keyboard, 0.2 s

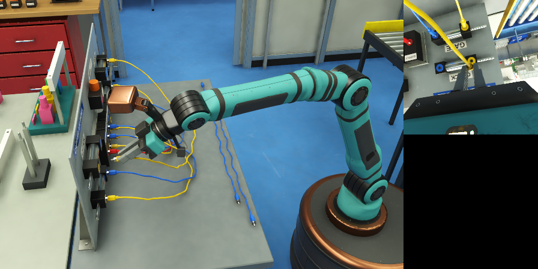R -211 684 797, -81 57 -13, 16 0 -99, 14. Camera 1803, 0 61 79, 100 0 0

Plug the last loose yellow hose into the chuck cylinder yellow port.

> a1 f2 s1 x14
